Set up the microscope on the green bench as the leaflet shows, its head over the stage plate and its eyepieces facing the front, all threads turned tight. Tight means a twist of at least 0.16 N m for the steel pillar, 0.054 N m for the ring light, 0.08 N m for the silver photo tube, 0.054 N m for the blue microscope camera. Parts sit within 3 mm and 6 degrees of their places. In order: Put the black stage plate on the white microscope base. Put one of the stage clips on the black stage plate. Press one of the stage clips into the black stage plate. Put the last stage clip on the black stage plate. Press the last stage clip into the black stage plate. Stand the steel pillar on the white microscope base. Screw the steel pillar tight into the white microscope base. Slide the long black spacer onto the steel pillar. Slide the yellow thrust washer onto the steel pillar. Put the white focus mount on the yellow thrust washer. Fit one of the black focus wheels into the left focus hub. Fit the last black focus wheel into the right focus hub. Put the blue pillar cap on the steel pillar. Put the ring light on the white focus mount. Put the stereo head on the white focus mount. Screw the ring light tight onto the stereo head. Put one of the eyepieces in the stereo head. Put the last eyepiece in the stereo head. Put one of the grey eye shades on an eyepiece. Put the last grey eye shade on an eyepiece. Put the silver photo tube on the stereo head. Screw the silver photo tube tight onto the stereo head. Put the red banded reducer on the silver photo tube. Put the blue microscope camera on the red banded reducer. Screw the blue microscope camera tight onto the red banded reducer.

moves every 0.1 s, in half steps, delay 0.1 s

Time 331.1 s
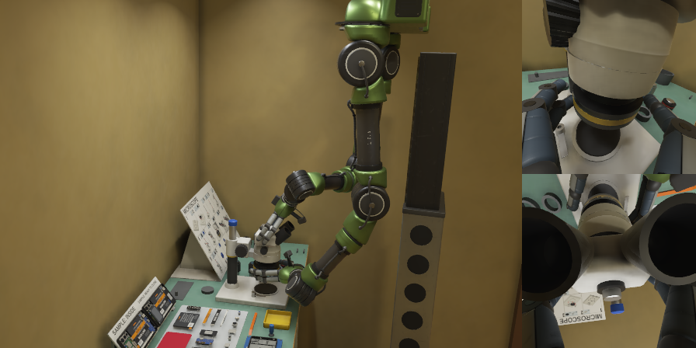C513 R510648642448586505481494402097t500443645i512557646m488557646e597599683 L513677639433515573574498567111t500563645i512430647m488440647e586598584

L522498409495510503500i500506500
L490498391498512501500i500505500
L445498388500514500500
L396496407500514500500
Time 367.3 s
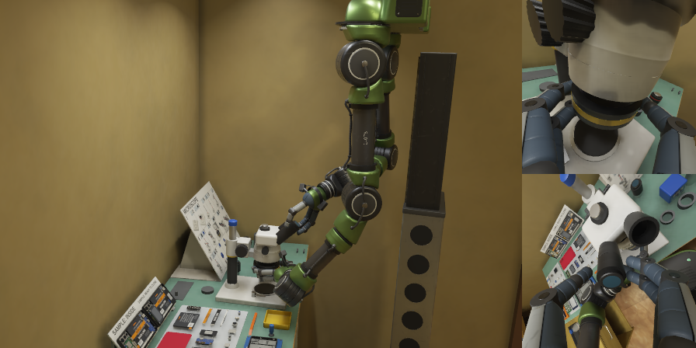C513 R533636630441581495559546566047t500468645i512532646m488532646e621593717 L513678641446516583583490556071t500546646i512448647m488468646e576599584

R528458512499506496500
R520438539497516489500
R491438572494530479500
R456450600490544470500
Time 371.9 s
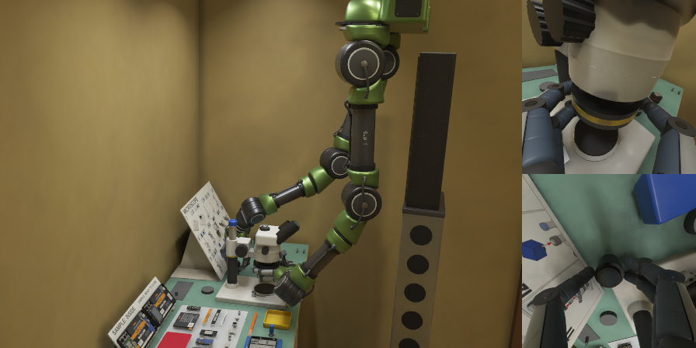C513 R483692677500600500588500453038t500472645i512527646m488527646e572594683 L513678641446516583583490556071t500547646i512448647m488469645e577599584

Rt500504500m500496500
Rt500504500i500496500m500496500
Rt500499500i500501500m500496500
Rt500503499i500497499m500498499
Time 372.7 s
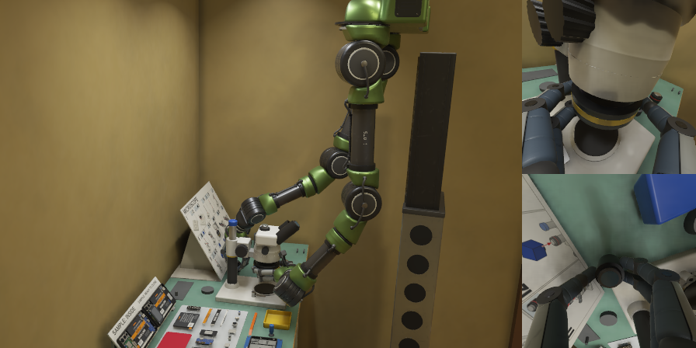C513 R483692677500600500588500453030t500476645i512523646m488523646e572594683 L513678641446516583583490556071t500547646i512448647m488469645e577599584

Rt500514495
R502488501t500515495
R502468501i500487496m500487496
R509442498501498502500t500515495
R522422496503494505500t500516495
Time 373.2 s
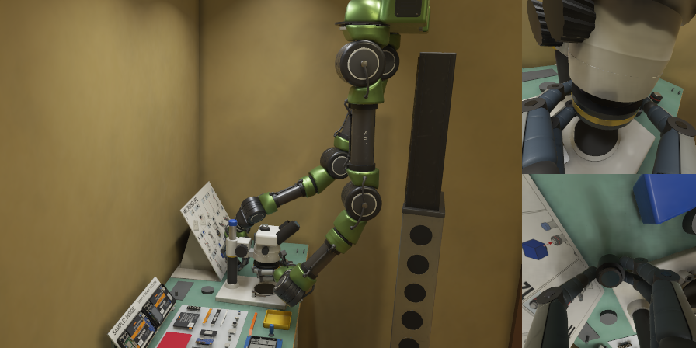C513 R483689677500600500588500453029t500476644i512523647m488523647e575595684 L513678641446516583583490555071t500547646i512448647m488469645e577599584

R548408491508488509500t500517494i500485495m500485495
R579400486513480514500t500519493i500484494m500484494
R606396481515474519500i500483494m500483494
R621396477519470522500
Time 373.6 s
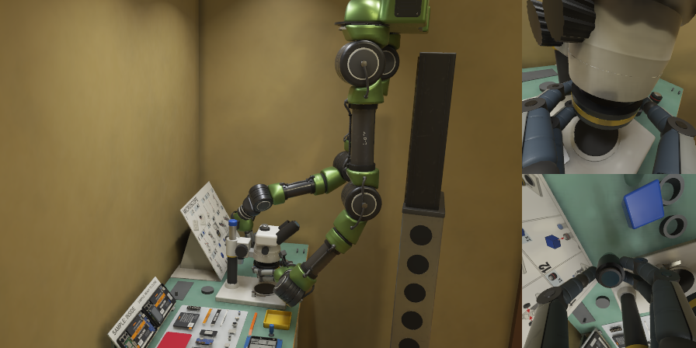C513 R491674675494600505591508460029t500476644i512522646m488523646e595599687 L513678641446516583583490555071t500547646i512448647m488469645e577599584

R625396472520470523500i500484495
R626400468522470523500
R625402464522468525500
R626404462522468525500
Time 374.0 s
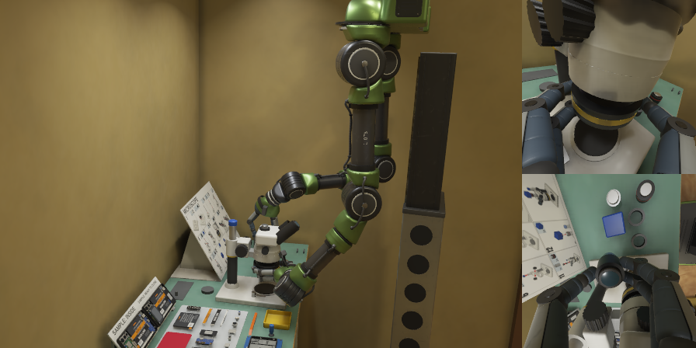C513 R511657670479597515595524479029t500476644i512522646m488522646e619598698 L513678641446516583583490556071t500546646i512448647m488469645e576599584

R625404457521466527500
R625404455523464528500 Lm500500501
R619408447523460530500
R610414436523454534500
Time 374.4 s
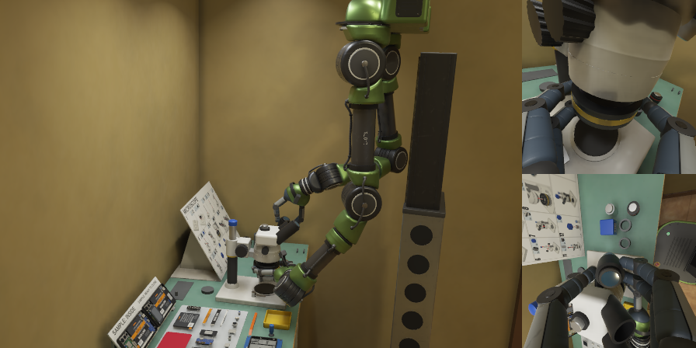C513 R534638662458588521591542505029t500476644i512522646m488522646e627591719 L513678641446516583583490556071t500546646i512448647m488468646e576599584

R585428423520450537500
R549452410518448539500 Li500522499m500502499
R514478415513454533500
R488506440508468521500
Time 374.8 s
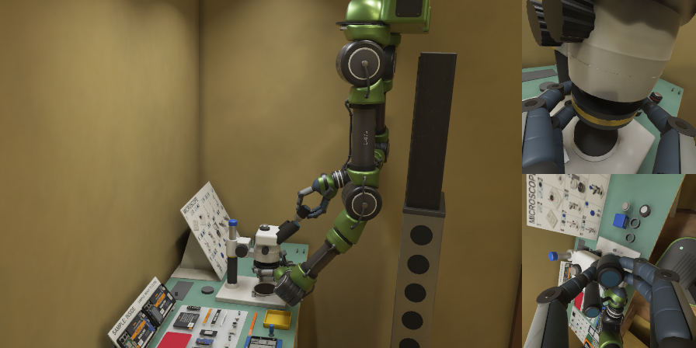C513 R544629651437576517576556531029t500476644i512522646m488522646e613590730 L513678641446516583582490556071t500546646i512448647m488468646e577599584

R479518471
R484518491
hold
R500502500
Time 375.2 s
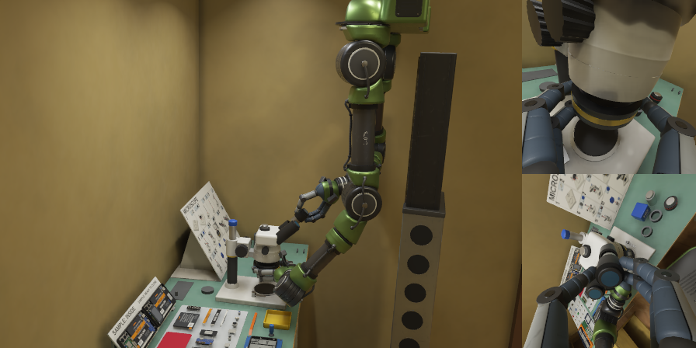C513 R541631645431571512569560540029t500476644i512522646m488522646e614590728 L513678641446516583583490556071t500546646i512448647m488468645e576599584

hold
hold
R500500500499500502500
R498502499
R498504499501500504500
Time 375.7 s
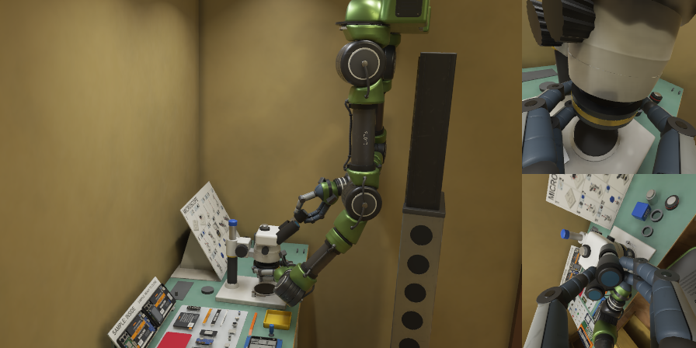C513 R540631645431571512569560540029t500476644i512522646m488522646e614590728 L513678641446516583582490556071t500546646i512448647m488468645e576599584

R498504499
R498502499
R496502501
R493508502
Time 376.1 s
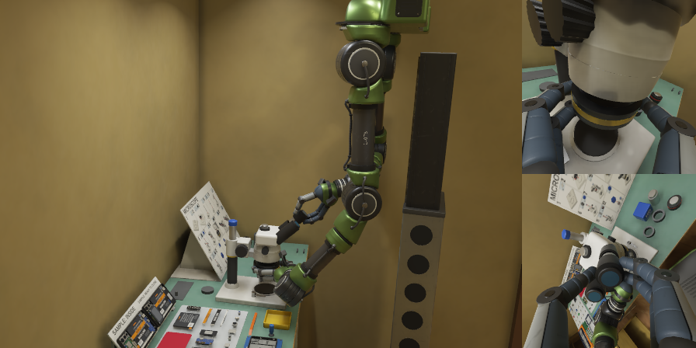C513 R540632645430570512568561541029t500476644i512522646m488522646e615590727 L513678641446516583583490556071t500546646i512448647m488468645e576599584

R489512503
R485516502
R483516501
R483518501
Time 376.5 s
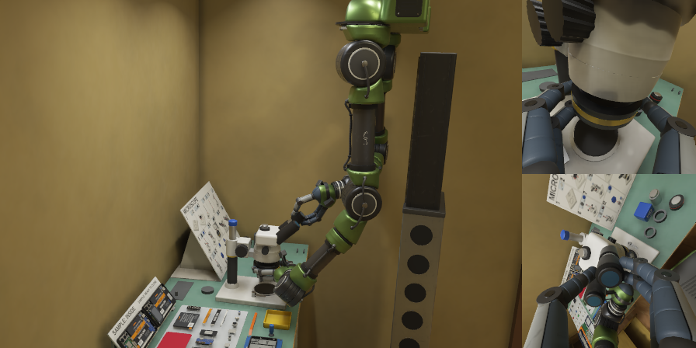C513 R537634646430570512568561541029t500476644i512522646m488522646e617591726 L513678641446516583582490556071t500546646i512448647m488468645e576599584

R485516502
hold
hold
hold
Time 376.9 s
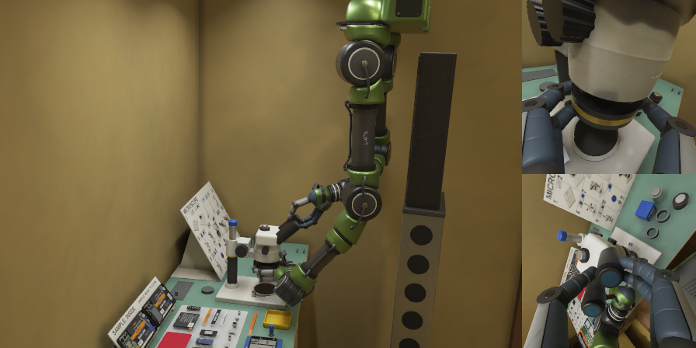C513 R535636646430570512568561541031t500475645i512523646m488524646e618591725 L513678641446516583582490556071t500546646i512448647m488468645e576599584

Rt500514495i500487496m500487496
Rt500505499i500496499m500496499
Rt500499500i500501500m500501500
Rt500498500i500502500m500502500
Rt500497500i500503500m500503500
Rt500496500i500504500m500504500
Rt500492500i500509500m500509500
R501500498t500494501
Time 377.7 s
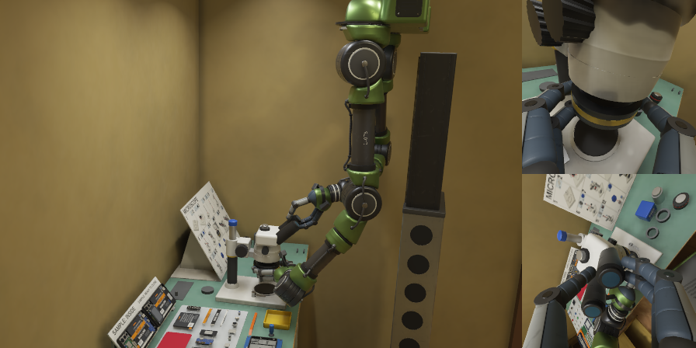C513 R535637646430570512568561541038t500472645i512527646m488527646e618591725 L513678641446516583583490556071t500546646i512448647m488468645e576599584

Rt500495501i500505500m500505500
hold
R504498499
R517486499
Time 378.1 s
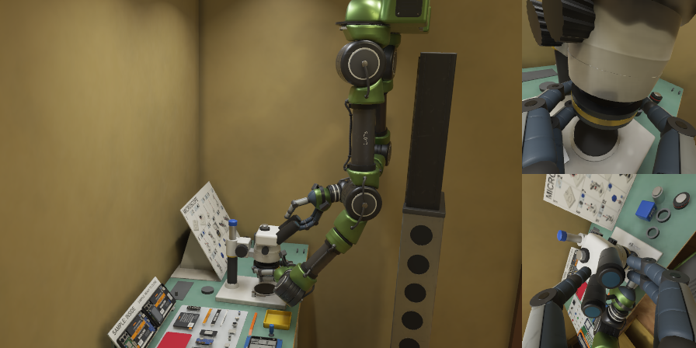C513 R535637646430570512568561541050t500466646i512533647m488533646e618591725 L513678641446516583582490556071t500546646i512448647m488468645e576599584

R529472500
R534460520495510490500
R526460545490524478500
R503492570481538463500
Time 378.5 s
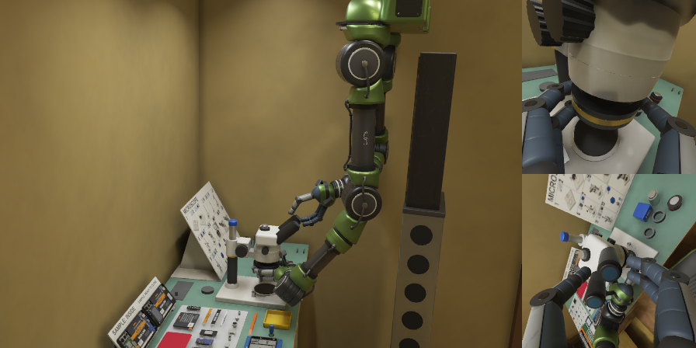C513 R539631649434573513572559536050t500466646i512533647m488533646e617590728 L513678641446516583583490556071t500546646i512448647m488468645e576599584

R478534577476546453500
R458582573473548450500
R447610562471546450500
R443628552472542454500
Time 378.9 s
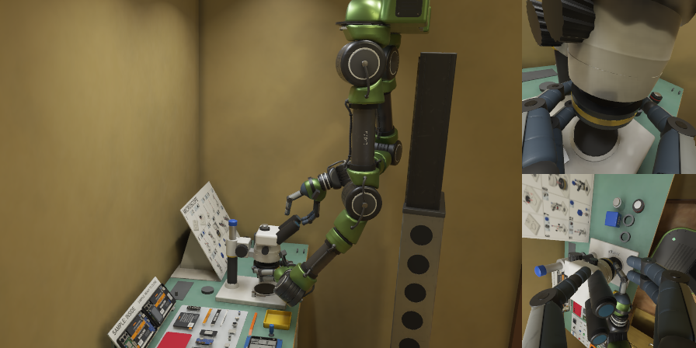C513 R535642661461591515592539506050t500466646i512533647m488533646e629591719 L513678641446516583582490556071t500546646i512448647m488468645e576599584

R443634546475538457500
R444636542476536462500
R447636539480534463500 Li500523499m500500501
R453632534480530467500
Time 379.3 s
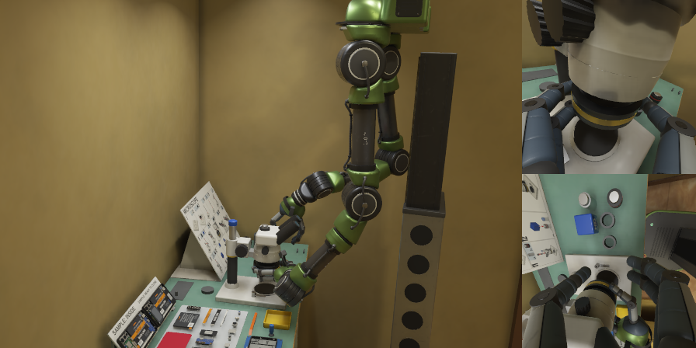C513 R525665668487599507597514481050t500466646i512533647m488533646e625596701 L513678641446516583583490556071t500546646i512448647m488468645e576599584

R461622528485524473500
R474598517490516483500
R489570509
R499540504499504498500
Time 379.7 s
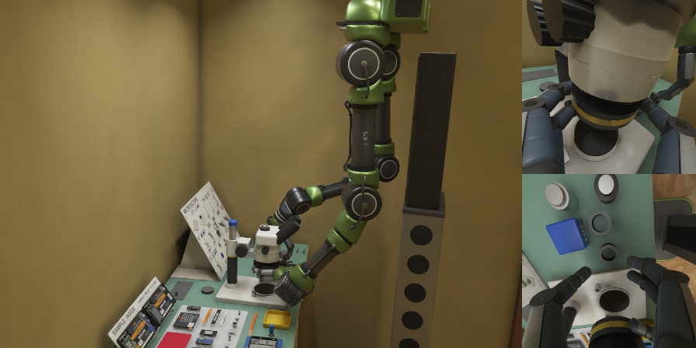C513 R520685672500600500595500470050t500466646i512533647m488533646e614599693 L513678641446516583583490556072t500546646i512448647m488467646e577599584

hold
hold
hold
hold
R501516498
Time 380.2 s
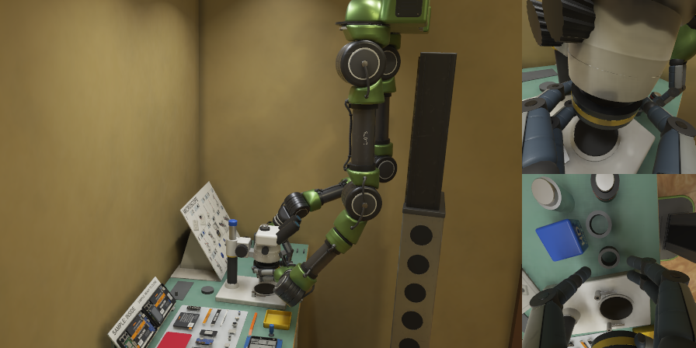C513 R520686672500600500595500469050t500466646i512533647m488533646e613599692 L513678641446516583583490556072t500546646i512448647m488467646e576599584

R499534498
R499550498
R501552498
R502552499 Lm500502499
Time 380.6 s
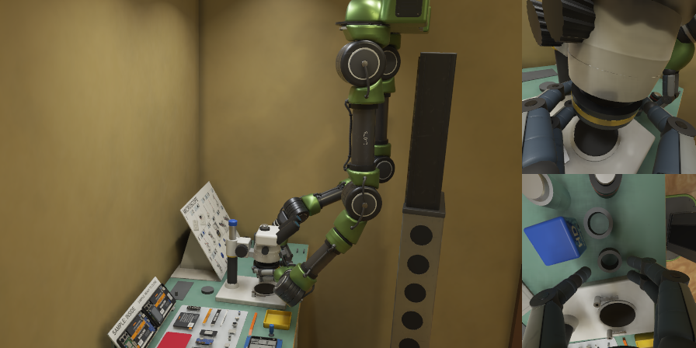C513 R520694672500600500595500469050t500466646i512533647m488533646e610599691 L513678641446516583583490556072t500546646i512448647m488467646e577599584

R502544501
R502530501
R502514501
hold
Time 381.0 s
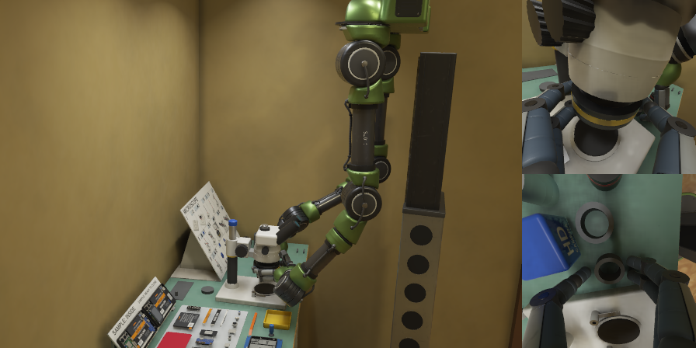C513 R520699672500600500595500469050t500466646i512533647m488533646e607599690 L513678641446516583583490556071t500546646i512448647m488468646e577599584

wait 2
Rt500505500i500495500m500495500
hold
Rt500505500i500495500m500495500
Rt500505500i500495500m500495500
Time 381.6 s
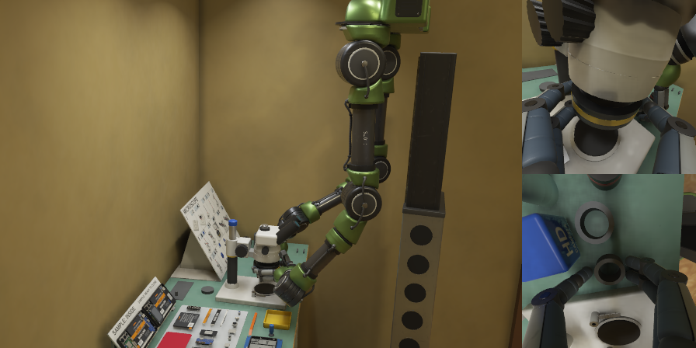C513 R520699672500600500595500469042t500470646i512529647m488529647e607599690 L513678641446516583583490556071t500546646i512448647m488468646e576599584

Rt500505500i500495500m500495500
Rt500505500i500495500m500495500
Rt500501500i500499500m500495500
Rt500510497i500493498m500493498
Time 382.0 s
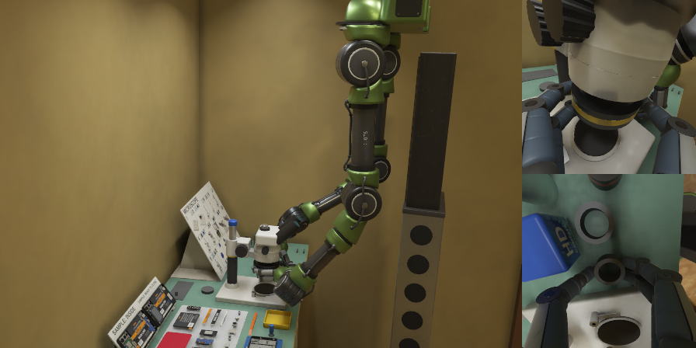C513 R520699672500600500595500469035t500473646i512526647m488525647e607599690 L513678641446516583583490556071t500546646i512448647m488468646e576599584

Rt500520492i500485495m500486495
Rt500528488i500479493m500480493
Rt500526489
Ri500479493m500479493
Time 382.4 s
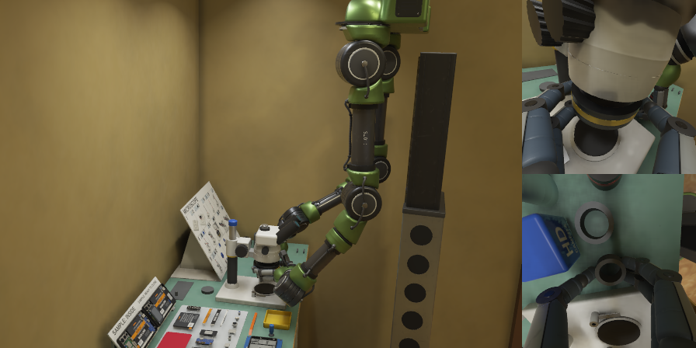C513 R520699672500600500595500469032t500476644i512525646m488525646e607599690 L513678641446516583583490556071t500546646i512448647m488468646e576599584

R502488499
R502470499
R509448498499496502500
R518428497501492504500
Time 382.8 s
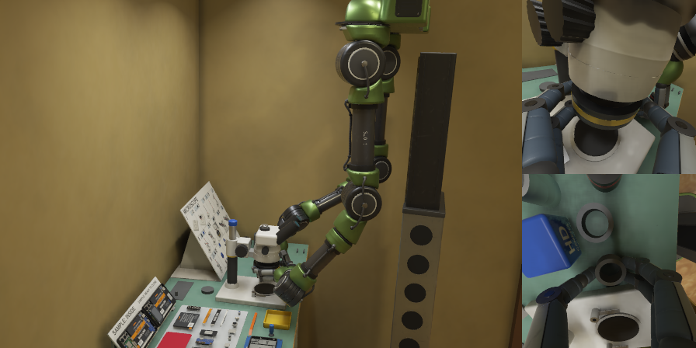C513 R520695672500600500595500469032t500476644i512525646m488525646e609599691 L513678641446516583583490556071t500546646i512448647m488468646e576599584

R543416489503480511500
R573408478508466521500
R601406467512454529500
R615408454518446532500
